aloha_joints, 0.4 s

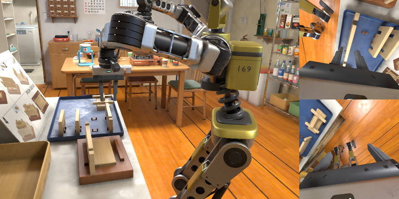R joints 128 50 -100 109 -61 101 -113, 374 -208 275, 0 0 -100, -14 -99 0, 110. L joints 112 42 -112 110 -77 78 -1, 416 166 115, 1 0 -100, 90 44 1, 38. Torso joints 392. Camera 63 1058 423, 20 -93 -31, -98 -22 2
[1.955, 0.738, -1.955, 1.914, -1.350, 1.369, -0.013, 0.34, 2.241, 0.881, -1.754, 1.895, -1.060, 1.757, -1.975, 1.00, 0.392]

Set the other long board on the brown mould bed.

[1.920, 0.737, -1.970, 1.915, -1.386, 1.337, -0.008, 0.34, 2.241, 0.881, -1.754, 1.894, -1.060, 1.757, -1.976, 1.00, 0.392]
